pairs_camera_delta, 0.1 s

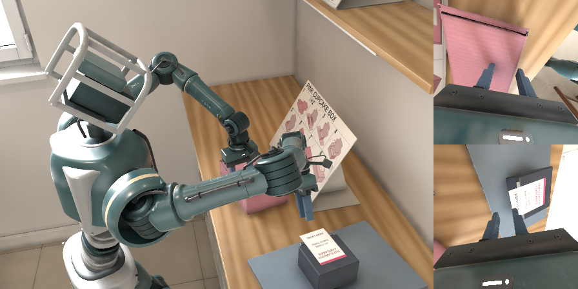R 253 198 1235, 20 97 14, 28 8 -96, 28. L 84 108 1444, 11 82 56, -93 29 -24, 47. Base. Camera 984, -7 -83 -55

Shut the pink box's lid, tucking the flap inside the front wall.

R: position x=+0 y=+0 z=+0 rotation rx=+0.0 ry=+0.0 rz=-0.1 | L: position x=+1 y=+9 z=+4 rotation rx=-0.7 ry=-1.2 rz=+1.7 | base forward=+0 left=+0 turn_left=+0.0
